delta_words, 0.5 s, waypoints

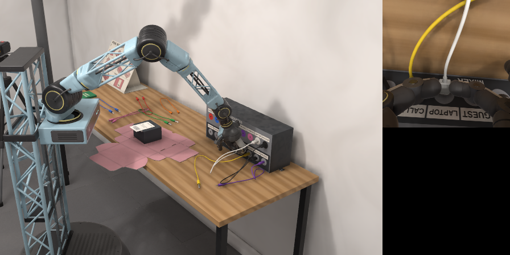R 225 1061 2018, 32 91 25, -63 1 78, 10, tips 0 -19 159, 30 94 177, 0 14 161, -30 95 176. Base. Camera 1112, 0 42 91, 100 0 0

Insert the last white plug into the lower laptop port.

R away 2 tipaway 0 open 5t500496500i500500500m500503500r500499501 B500500500
